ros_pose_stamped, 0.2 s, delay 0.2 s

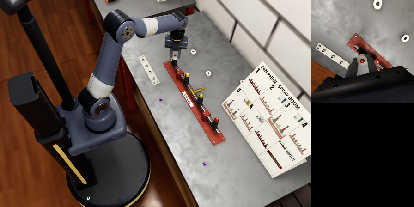R 534 140 121, 0 0 -100, 85 -52 0, 28. Base. Camera 57 -695 1130, 22 50 -84, 92 -40 0
pose: {position: {x: 0.5338, y: 0.1397, z: 0.1211}, orientation: {x: -0.872, y: -0.490, z: 0.000, w: 0.001}}
gripper: {position: 0.0285}
base: {forward: 0.0000, left: 0.0000, turn_left: 0.000}

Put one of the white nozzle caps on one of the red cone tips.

pose: {position: {x: 0.5334, y: 0.1399, z: 0.1223}, orientation: {x: -0.872, y: -0.490, z: 0.001, w: 0.001}}
gripper: {position: 0.0435}
base: {forward: 0.0000, left: -0.0002, turn_left: 0.000}
